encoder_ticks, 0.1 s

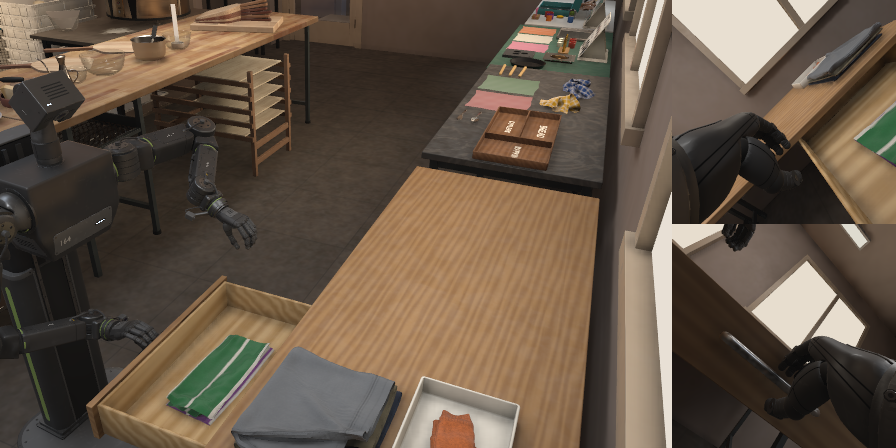R joints -8 24 -70 101 -101 -70 107, 327 -21 733, 85 5 -53, 53 4 85, 39, tips 12 13 104, 18 65 106, 3 65 105, -11 66 102, -24 68 92. L joints 91 88 -112 144 13 -53 81, 438 269 928, 37 -3 -93, -93 7 -37, 31, tips 13 -18 104, 18 -61 106, 3 -61 105, -11 -62 102, -23 -64 92. Torso joints 675. Base. Camera 1337 -917 1836, -39 78 -49, 89 46 1
1956,2317,1256,3192,900,1255,3267,39,12,13,104,18,65,106,3,65,105,-11,66,102,-24,68,92,3087,3049,775,3684,2201,1449,2967,31,13,-18,104,18,-61,106,3,-61,105,-11,-62,102,-23,-64,92,675,0,0,2048

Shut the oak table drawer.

1954,2314,1262,3189,898,1260,3271,40,12,13,104,18,65,106,3,65,105,-11,66,102,-24,68,92,3086,3049,775,3684,2200,1449,2968,31,12,-18,104,18,-62,105,3,-62,105,-11,-62,102,-23,-64,92,675,0,0,2048
